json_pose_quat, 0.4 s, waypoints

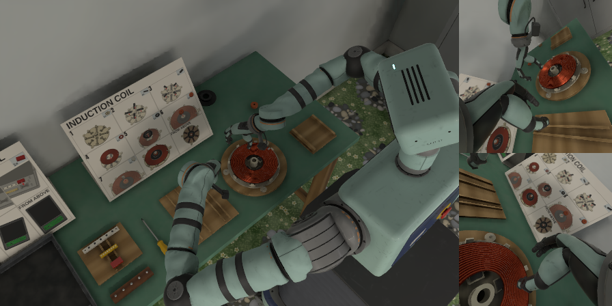R 505 47 825, -1 0 -100, 89 46 -1, 54, tips 13 6 105, 20 73 105, 5 72 105. L 426 215 878, -1 0 -100, -57 82 0, 15, tips 13 -20 105, 12 -59 105, 6 -37 62. Base. Camera -51 561 1960, 41 -35 -84, -65 -76 0
{"right": {"position": [0.505, 0.047, 0.825], "rotation": [0.002, -0.521, -0.854, 0.002], "gripper": 0.054, "thumb": [0.013, 0.006, 0.105], "index": [0.020, 0.073, 0.105], "middle": [0.005, 0.072, 0.105]}, "left": {"position": [0.426, 0.215, 0.878], "rotation": [0.004, 0.297, -0.955, 0.001], "gripper": 0.015, "thumb": [0.013, -0.020, 0.105], "index": [0.012, -0.059, 0.105], "middle": [0.006, -0.037, 0.062]}, "base": [0.000, 0.000, 0.000]}

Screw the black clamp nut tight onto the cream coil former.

{"right": {"position": [0.599, -0.048, 0.832], "rotation": [0.003, -0.583, -0.812, 0.001], "middle": [0.005, 0.073, 0.105]}, "left": {"rotation": [0.004, 0.297, -0.955, 0.000], "index": [0.012, -0.060, 0.106]}}
